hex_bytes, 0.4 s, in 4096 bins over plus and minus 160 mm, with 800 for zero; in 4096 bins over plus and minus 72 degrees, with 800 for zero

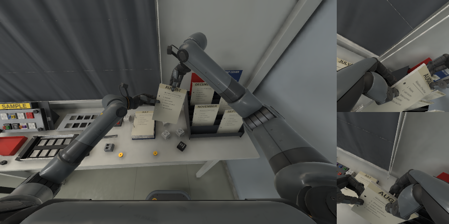R 23 370 470, -28 86 -42, -7 42 90, 14, tips 17 31 124, 25 62 125, 6 61 124, -14 61 121. L -60 431 435, 97 23 -1, 10 -46 -88, 0, tips 16 -38 123, 24 -54 125, 6 -54 124, -13 -54 121. Base. Head 0 50. Camera 722, 0 77 64, 100 0 0

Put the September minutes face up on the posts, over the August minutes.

80980C7B5800800800D698008008007F67F37FF80080E7FE80980C800800800800800800800FFF800800800800800800800800800800800800800800800800800
